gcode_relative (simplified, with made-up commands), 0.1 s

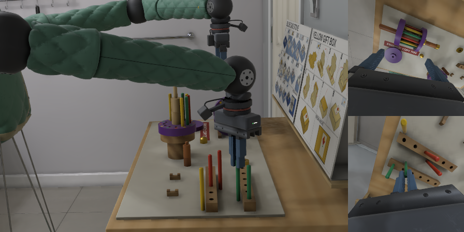R 819 -538 109, 0 0 -100, -56 83 0, 8. L 864 57 242, 0 0 -100, 0 -100 0, 110. Camera 646 -1591 509, 2 97 -26, 100 -4 -5

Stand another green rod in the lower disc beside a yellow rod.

T1 G91 G1 X0.4 Y-0.4 Z3.7 A0.0 B0.0 C0.0 S0.0
